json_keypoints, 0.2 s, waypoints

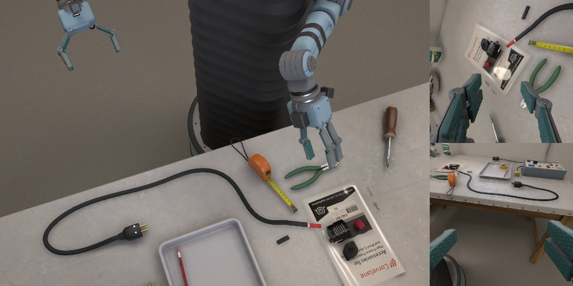R 384 -302 145, 55 70 -46, 80 -60 5, 120. L 397 330 149, 33 50 -80, -13 -81 -57, 60. Camera 976 365 1196, -42 -23 -88, -44 90 -2
{"right": {"points": [317.9, -386.2, 200.8, 327.5, -260.6, 142.3, 439.6, -344.2, 148.7]}, "left": {"points": [356.5, 270.2, 245.1, 391.3, 297.8, 126.8, 401.9, 362.6, 171.7]}}

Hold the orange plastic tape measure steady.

{"right": {"points": [317.8, -386.3, 201.0, 327.3, -260.6, 142.5, 439.5, -344.1, 148.9]}, "left": {"points": [377.3, 254.8, 240.9, 412.7, 271.4, 120.7, 401.2, 343.0, 153.6]}}
